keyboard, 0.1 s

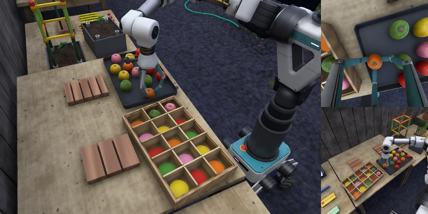R -47 694 782, 0 100 0, 37 0 93, 41, tips 0 -27 199, 24 14 199, -23 14 199. Base. Camera 736, 0 71 70, 100 -1 0

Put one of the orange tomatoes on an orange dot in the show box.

> r9 x15
